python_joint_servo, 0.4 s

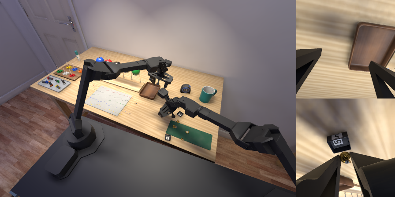R joints 61 54 48 3 46 -6, 377 130 49, 21 48 -85, -91 42 1, 14. L joints 35 29 73 -10 70 28, 506 194 133, 22 4 -98, 16 98 7, 66. Camera -132 29 707, 64 25 -73, 36 -93 0
right.servo_j([1.072, 0.948, 0.839, 0.061, 0.805, -0.096])
right.gripper.move(0.014)
left.servo_j([0.615, 0.509, 1.267, -0.167, 1.214, 0.493])
left.gripper.move(0.066)

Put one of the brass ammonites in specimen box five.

right.servo_j([1.072, 0.970, 0.814, 0.057, 0.805, -0.099])
right.gripper.move(0.011)
